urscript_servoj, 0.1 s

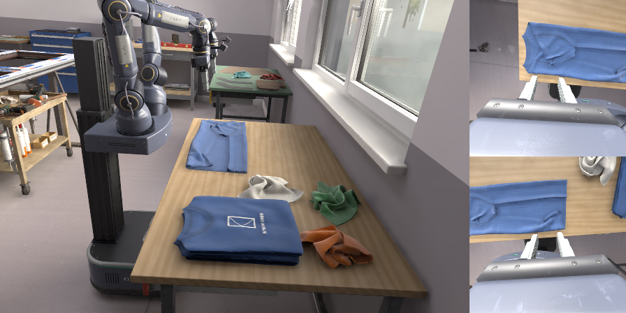R joints -13 1 16 109 -23 73 35, 355 -145 1134, 14 0 -99, 1 -100 0, 39. L joints -15 -6 -14 108 -23 71 6, 362 296 1124, 14 1 -99, 1 -100 0, 43. Torso joints 541. Base. Camera 461 -1463 1421, 2 91 -41, 100 1 7
servoj([-0.2350, 0.0236, 0.2734, 1.9096, -0.3987, 1.2796, 0.6078]) # right
rq_move(166) # right
servoj([-0.2633, -0.1089, -0.2466, 1.8892, -0.4031, 1.2387, 0.1088]) # left
rq_move(156) # left
set_torso([0.541])
set_base([0.000, 0.000, 0.0000])

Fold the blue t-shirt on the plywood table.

servoj([-0.2359, 0.0248, 0.2743, 1.9084, -0.3991, 1.2812, 0.6097]) # right
servoj([-0.2627, -0.1090, -0.2476, 1.8884, -0.4027, 1.2390, 0.1070]) # left
rq_move(157) # left
set_base([0.001, 0.007, 0.0487])
